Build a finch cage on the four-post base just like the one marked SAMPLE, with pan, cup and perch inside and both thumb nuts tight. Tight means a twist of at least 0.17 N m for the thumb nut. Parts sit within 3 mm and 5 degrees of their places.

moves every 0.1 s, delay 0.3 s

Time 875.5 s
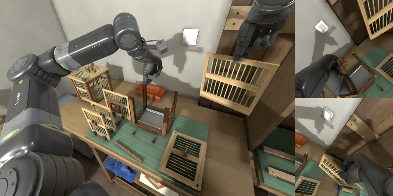C539 R564534335500600500561500580001t518540624i522557623m505554620r490540566l479539560e587509249 L504566359500600500440500420018t517477606i517430607m506457574r490460566l479461559e415543332 E537537

R502499498 B488556528
B489553527
B490549525
B492545522
B493538519
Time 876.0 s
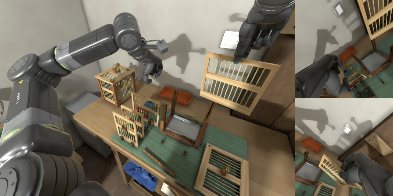C539 R564534335500600500561500580001t518540624i522557623m505554620r490540566l479539560e590510246 L505566359500600500440500420018t517477606i517430607m506457574r490460566l479461559e420543331 E537537

B495529515
B496521510
B498511505
hold
hold
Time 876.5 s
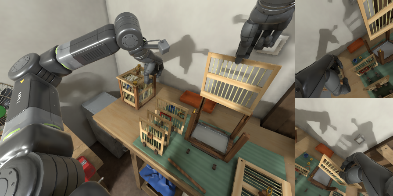C539 R565534334500600500561500579001t518540624i522557623m505554620r490540566l479539560e590510247 L506566359500600500440500420018t517477606i517430607m506457574r490460566l479461559e419543331 E537537

hold
hold
hold
hold
hold
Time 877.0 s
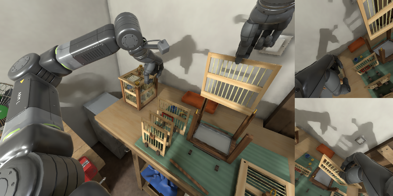C539 R565534335500600500561500579001t518540624i522557623m505554620r490540566l479539560e587510249 L505565359500600500440500420018t517477606i517430607m506457574r490460566l479461559e416543333 E537537

hold
hold
hold
E497501
E479507
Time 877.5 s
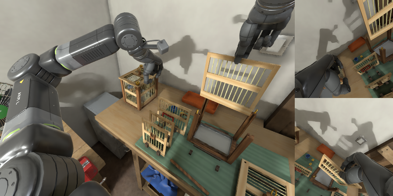C539 R565534335500600500561500579001t518540624i522557623m505554620r490540566l479539560e588510249 L505566359500600500440500420018t517477606i517430607m506457574r490460566l479461559e416543332 E537537

E448518
E414530
E391538
E387539
E402534
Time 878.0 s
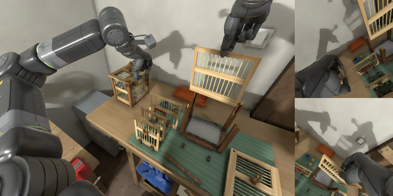C541 R551533342500600500551500586001t518540624i522557623m505554620r490540566l479539560e585509259 L489565359500600500450500413018t517477606i517430607m506457574r490460566l479461559e404542322 E531539

E435523
hold
hold
hold
hold
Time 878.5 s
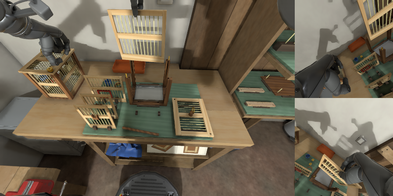C551 R489529355500600500503500600001t518540624i522557623m505554620r490540566l479539560e558505298 L427561340500600500498500400018t517477606i517430607m506457574r490460566l479461559e370538265 E502550

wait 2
R505502512499498501500
R510506527498496502500
R515510541497494503500
R516512548496493504500
R516513549496493504500
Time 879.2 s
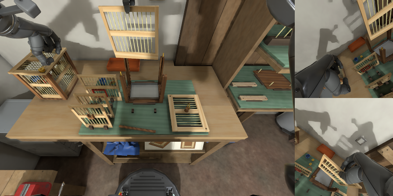C552 R486529356500600500499500600001t518540624i522557623m505554620r490540566l479539560e557505301 L424561338500600500501500400018t517477606i517430607m506457574r490460566l479461559e370538262 E500550

R515511545497493504500
R511508534498495503500
R508505523499497502500
R504502511500498501500
hold
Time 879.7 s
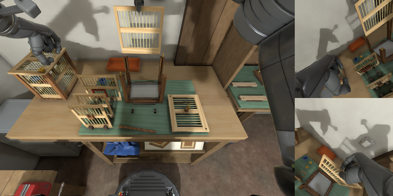C552 R493536379494599492487507599001t518540624i522557623m505554620r490540566l479539560e551515305 L424561338500600500501500400018t517477606i517430607m506457574r490460566l479461559e369538262 E500550

hold
hold
R502507498501500501500
R502515498
R503517498500500501500
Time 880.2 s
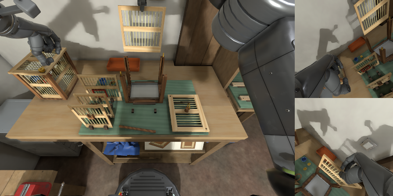C552 R495537386493599490483509598001t518540624i522557623m505554620r490540566l479539560e544517306 L424561338500600500501500400018t517477606i517430607m506457574r490460566l479461559e370538262 E500550

R503513498
R503508498
R505505498
R505501500
R505499502
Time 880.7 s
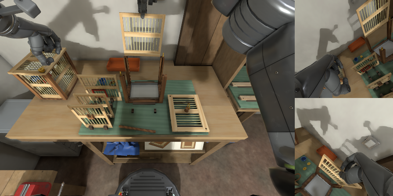C552 R496544386492599491483508598001t518540624i522557623m505554620r490540566l479539560e551520308 L424561338500600500501500400018t517477606i517430607m506457574r490460566l479461559e369538262 E500550

R503499502
R503499501
R504499499
R505498497
hold
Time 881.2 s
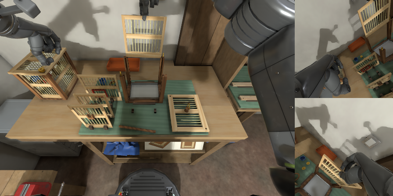C552 R497545387491599491483508598000t518540624i522557623m505554620r490540566l479539560e552521309 L424561338500600500501500400018t517477606i517430607m506457574r490460566l479461559e369538262 E500550

R503498498
hold
hold
hold
hold
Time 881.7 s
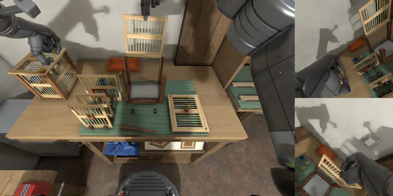C552 R498545387491599491483508598000t518540624i522557623m505554620r490540566l479539560e554521309 L424561338500600500501500400018t517477606i517430607m506457574r490460566l479461559e369538262 E500550

hold
R501498498
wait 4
R501500498
R501501498
R502502499
R502502499
R502502499
R501502498
hold
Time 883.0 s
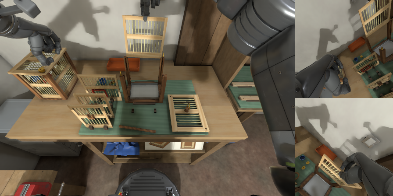C552 R498546387492599491483508598001t518540624i522557623m505554620r490540566l479539560e554521309 L424561338500600500501500400018t517477606i517430607m506457574r490460566l479461559e369538262 E500550

hold
hold
R497503502498499498500
R493511504497499495500
R493528503497500496500
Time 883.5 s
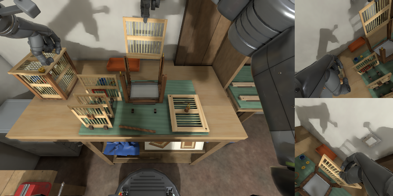C552 R498547386492599491483508598001t518540624i522557623m505554620r490540566l479539560e555522309 L424561338500600500501500400018t517477606i517430607m506457574r490460566l479461559e369538262 E500550

R498542500
R503550499
R503552499
R502553499
R500550498
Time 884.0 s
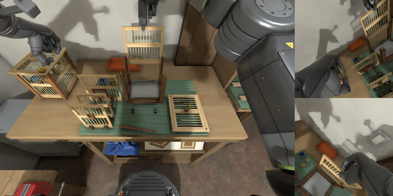C552 R496558388496599487484512598001t518540624i522557623m505554620r490540566l479539560e551527311 L424561338500600500501500400018t517477606i517430607m506457574r490460566l479461559e370538262 E500550

R500544498
R501534499
R501523499
R501515499
R501506498
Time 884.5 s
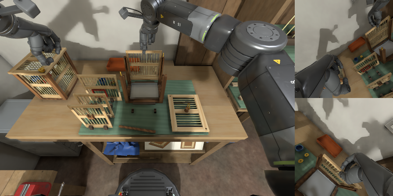C552 R496585388496599487484512598001t518540624i522557623m505554620r490540566l479539560e558539313 L424561338500600500501500400018t517477606i517430607m506457574r490460566l479461559e369538262 E500550

hold
R501499499
hold
Rt500512496i499494498m500496498
Rt500504498i500498499m500498499
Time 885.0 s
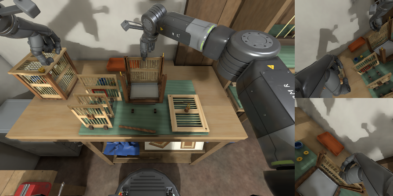C552 R496593388496599487484512598001t518540624i522557623m505554620r490540566l479539560e559543314 L424561338500600500501500400018t517477606i517430607m506457574r490460566l479461559e369538262 E500550

Rt500499500i500501500m500501500
Rt500499500i500501500
Rt500499500i500502500m500502500
Rt500498500i500503500m500503500
Rt500497499
Rt500496500i500503501m500503501
R501497499t499494500i501503501m501504503
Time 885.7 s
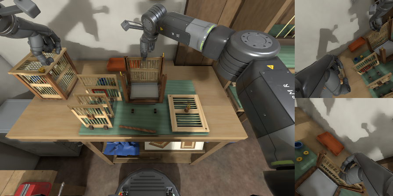C552 R496593388496599487484512598004t518538624i522558623m505556620r490540566l479539560e559543314 L424561338500600500501500400018t517477606i517430607m506457574r490460566l479461559e369538262 E500550

R501491499t498495501i501503502m501504504
R501484499m501503503
R501477498t498498500i501500501m501502502
R501475498t499499500m501502501
R501478499i501500500
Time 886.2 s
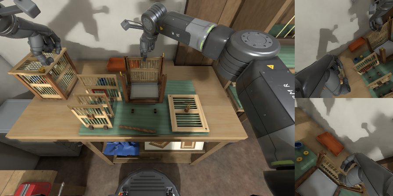C552 R496592388496599487484512598016t517531624i523563624m505561623r490540566l479539560e559543314 L424561338500600500501500400018t517477606i517430607m506457574r490460566l479461559e369538262 E500550

R502484499m500501500
R502490499
hold
R501499499
hold
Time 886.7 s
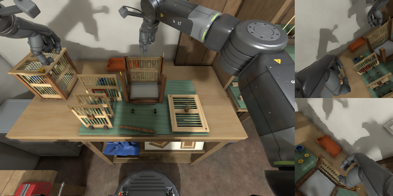C552 R496581388496599487483512598019t515529624i524564625m507564625r490540566l479539560e558538313 L424561338500600500501500400018t517477606i517430607m506457574r490460566l479461559e369538262 E500550

hold
Lt500502504i500496506m500500504
Lt501511514i501485515m499495523
Lt502524517i502473516m498471544
Lt498531511i506474509m498448543
Lt498524503i506482501m499449525
Lt498512499m503464506
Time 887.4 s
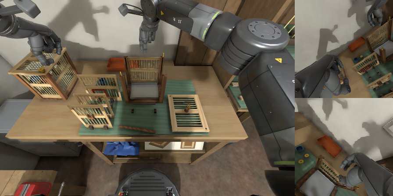C552 R496581388496599487484512598020t515529624i524564625m506564625r490540566l479539560e558537313 L424561338500600500501500400025t517480612i517423616m507457582r490460566l479461559e369538262 E500550

Lt499504499m502483500
hold
hold
hold
hold
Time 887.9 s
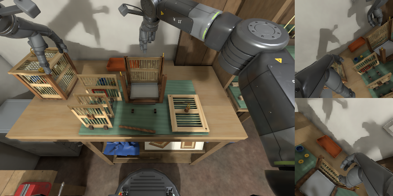C552 R496581388496599487484512598020t515529624i524564625m506564625r490540566l479539560e558537313 L424561338500600500501500400096t516511623i523395624m506396625r490460566l479461559e369538262 E500550

hold
R512497491501500500500 L506506504t500491501i501508501m500504500
R524494482502501499500 L511512509t500485501i501514501m500510500
R536492475502503499500 L515516511t500483501i500516501m500513500
R541491470502503499500 L515516512500500500500t500485500i500514500m500513500
R544490467502503499500 L514516512t500486500i500513500m500513500
R544489466502503499500 L513517512499500500500t500487500i500513500m500512500
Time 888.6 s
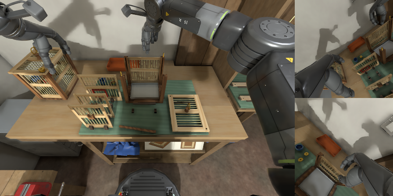C552 R501580385497599489484511598020t515529624i524564625m506564625r490540566l479539560e566536313 L426564340500600500501500400088t515504624i524403625m506398625r490460566l479461559e371538264 E500550

R544490467502504499500 L513517512t500488500i500513500m500512500
R544491468502504499500 L514517512t500490500i500512500m500512500
R545490467501503499500 L514516513t500491500i500510500m500512500
R544490467501503499500 L514516512t500492500i500504500m500512500
R544490467502503499500 L514516512500500500500t500498500i500503500m500505500
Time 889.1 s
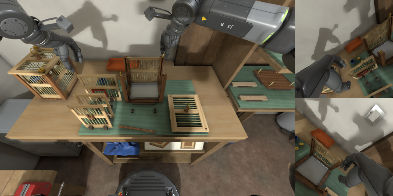C552 R522575369498600494490506599020t515529624i524564625m506564625r490540566l479539560e592532304 L432573347500600498500498400045t515482624i524425625m506419625r490460566l479461559e373539272 E500550

R543490467502503499500 L513517512t500498500i500502500m500505500e509502514
R541490469501503499500 L512515511m500501500e508502512
R538491472501503499500 L510512509500501500500t500494499i499503499m500503499r500500498l500500499e508502511
R529494478501502499500 L506507505t500501500i499500500m501500500r500501500l500500501e505503507
R519495485 L502501501t500496499i500502499m500502499r500500499l500500499e502499502
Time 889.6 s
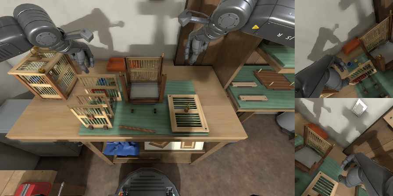C552 R546571351499600499497501600020t515529624i524564625m506564625r490540566l479539560e617533284 L439583355500600498500498400023t515472624i524435625m506434625r490460566l479461559e379541281 E500550

R510497492 Lt500501501i501499501m500501501r500500501l500500501
Lt500498500i501500500m500501500
Lt500493498i500502499m500503499r500500498l500500498
Lt500501500i500499500m500499500r500500501l501500500
Lm500499501r500500501
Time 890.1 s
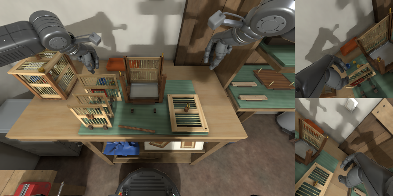C552 R558568343499600500500500600020t515529624i524564625m506564625r490540566l479539560e623534276 L441585357500600498500498400018t515469624i524437625m506436625r490460565l479461559e380541283 E500550

Li500498501l500500501
L499499498
R499499499
hold
hold
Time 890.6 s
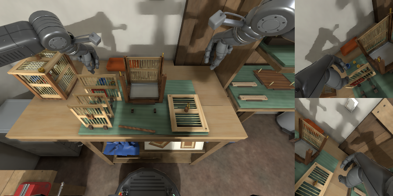C552 R558568343500600500499500600020t515529624i524564625m506564625r490540566l479539560e623534275 L441585356500600498500498400019t515470624i524436625m506436625r490460566l479461559e380541282 E500550

hold
L500509499
L499518499
L499522499500499500500
L499517499
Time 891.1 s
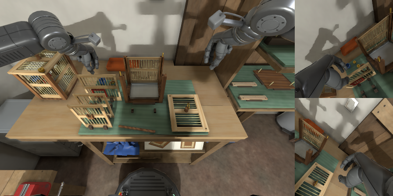C552 R557568343500600500499500600020t515529624i524564625m506564625r490540566l479539560e623534276 L441586356500600498500498400020t515470624i524436625m506436626r490460566l478461559e380541282 E500550

L500510499
L500503499
hold
hold
Lt500494500i498503500m498504500
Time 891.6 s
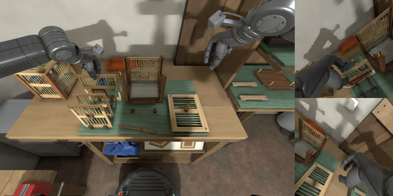C552 R557568343500600500499500600020t515529624i524564625m506564625r490540566l479539560e623534276 L441594356500600498500498400020t515470624i524436625m506436626r490460566l478461559e379545282 E500550

Lt501490499i498507498m498507497
Lt501489498i498507498m499507497
Lt502488498i499507498m500507497
Lt502489497i499507497m500507496
Lt502487496i499507497
Lt502484494
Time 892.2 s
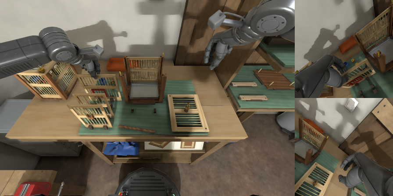C552 R557568343500600500499500600020t515529624i524564625m506564625r490540566l479539560e623534276 L441595356500600498500498400005t516462623i522442624m504442623r490460566l478461559e379545282 E500550

Li500506498
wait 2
L500485499i499507497m500507497
L500469499
L501454499
L501447499e504477500
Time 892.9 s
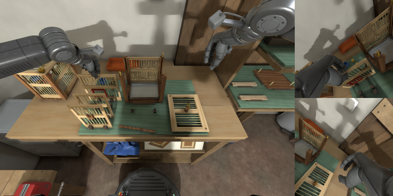C552 R557568343500600500499500600020t515529624i524564625m506564625r490540566l479539560e623534276 L441595356500600498500498400001t516459623i522443624m504442623r490460566l478461559e379545282 E500550

L501443499
L500442499
L500443498
L500443499
L500443499e512476504
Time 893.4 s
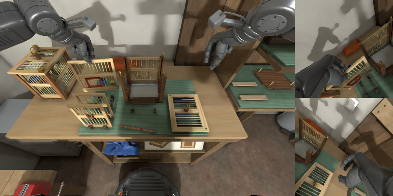C552 R557568343500600500499500600020t515529624i524564625m506564625r490540566l479539560e623534276 L441572356500600498501498400001t517459623i521442624m503444622r490460566l478461559e381536282 E500550

L501443499e513474503
L506445498e517473505
L513447497e521473506
L528459497
L542471496501500499500
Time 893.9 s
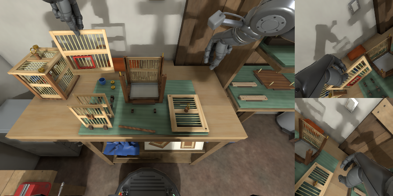C552 R557568343500600500499500600020t515529624i524564625m506564625r490540566l479539560e623534276 L441544357500600498500498400001t517459623i521442624m503444622r490460566l479461559e386525284 E500550

L551485496
L553494495501500499500
L554499495e533487513
L555499495501500499500e535487512
L554500495501500499500e537489512
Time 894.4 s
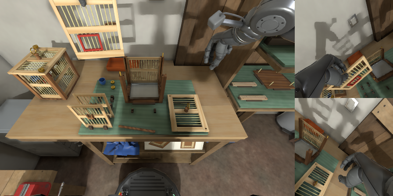C552 R557568343500600500499500600020t515529624i524564625m506564625r490540566l479539560e623534276 L457525355501600498500498400001t517459623i521442624m503444622r490460566l478461559e400513290 E500550

L552503495501500498500e536493512
L544515496e528500511
L532525496e517506510
L517527497e506509508
L505522498e499508505
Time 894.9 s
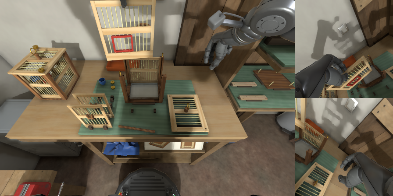C552 R557568343500600500499500600020t515529624i524564625m506564625r490540566l479539560e623534276 L486526354502600499500499400001t517459623i521442624m503444622r490460566l478461559e418507297 E500550

L499511499
L499503498
hold
hold
L498502497500503499500
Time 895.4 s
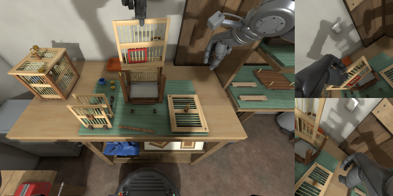C552 R557569343500600500499500600020t515529624i524564625m506564625r490540566l479539560e623534276 L495537353503600500500500400001t517459623i521442624m503444622r490460566l479461559e422510300 E500550

L497506496500506498500
L496508495500508498500
L497509494500508498500
L498511495500507498500
L498511496500506499500
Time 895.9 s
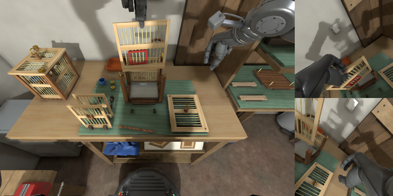C552 R557569343500600500499500600020t515529624i524564625m506564625r490540566l479539560e623534276 L495539352504600500495500400001t517459623i521442624m503444622r490460566l479461559e419513300 E500550

L497509497
L496507498
L495504500
L495501502
L496499502
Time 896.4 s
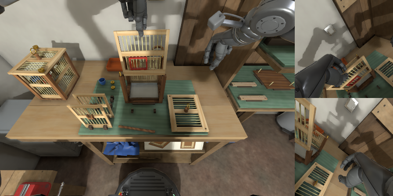C552 R557569343500600500499500600020t515529624i524564625m506564625r490540566l479539560e623534276 L495544350506600499485500401001t517459623i521442624m503444622r490460566l479461559e415517301 E500550

L497499502
L496499500
L495499498
L496498497
hold
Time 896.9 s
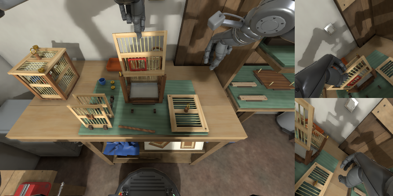C552 R557568343500600500499500600020t515529624i524564625m506564625r490540566l479539560e623534276 L493546352506600499485500401001t517459623i521442624m503444622r490460566l479461559e414518301 E500550

hold
hold
hold
hold
L498499499
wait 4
L498500498
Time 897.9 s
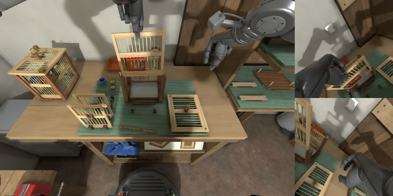C552 R557569343500600500499500600020t515529624i524564625m506564625r490540566l479539560e623534276 L492546351506600499485500401001t517459623i521442624m503444622r490460566l479461559e413518301 E500550

hold
L499501499
L499501499
L499502499
L499502499
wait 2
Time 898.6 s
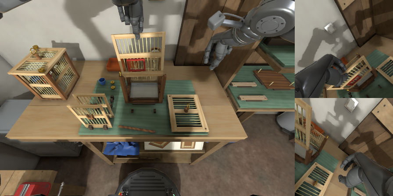C552 R557569343500600500499500600020t515529624i524564625m506564625r490540566l479539560e623534276 L492547351506600499485500401001t517459623i521442624m503444622r490460566l479461559e412518301 E500550

hold
L503504501499500502500
L507513502499500505500
L507529502499500504500e508506506
L503542500
L499550499
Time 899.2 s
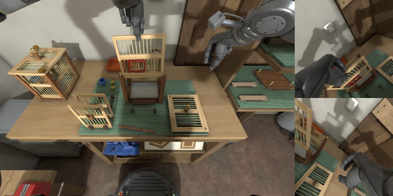C552 R557568343500600500499500600020t515529624i524564625m506564625r490540566l479539560e623534276 L493549352504600498485499401001t517459623i521442624m503444622r490460566l479461559e413519301 E500550

L498552499
L498551499
L499549498e498520505
L500543498
L499534499
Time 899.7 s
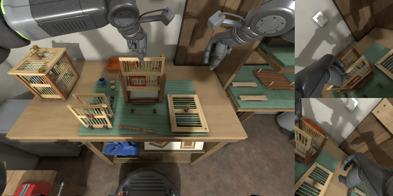C552 R557568343500600500499500600020t515529624i524564625m506564625r490540566l479539560e623534276 L494573352502600497485498401001t517459623i521442624m503444622r490460566l479461559e414527305 E500550

L499524499
L498515499
L499506499
hold
hold
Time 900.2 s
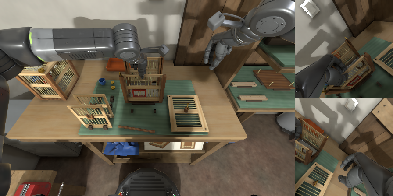C552 R557569343500600500499500600020t515529624i524564625m506564625r490540566l479539560e623534276 L494592352502600497485498401001t517459623i521442624m503444622r490460566l479461559e413537307 E500550

L499499499t501489496i500506498m500504498
L499498499t500496498i500502499m500501499
L499491499t500501500i500499500m500499500
L499483499t500501500i500499500m500499500
L499477499t500502500i500498500m500498500
L499475499t500502500i500498500m500498500
L499478499t499506500i500496501m500496501
